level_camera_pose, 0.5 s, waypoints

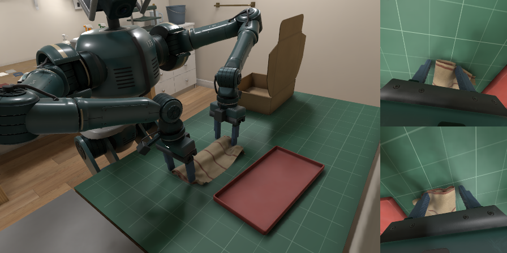R -55 454 547, 8 99 6, -73 2 68, 72. L 92 453 708, -4 100 -7, 70 -2 -72, 60. Base. Camera 468, -3 49 87, 100 6 0
R486613387508599506427502568072 L523613427496600493570498428060 B500500500

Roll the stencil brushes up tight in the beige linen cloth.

R487614386508599506427502568060 L524614426496600493570498428050
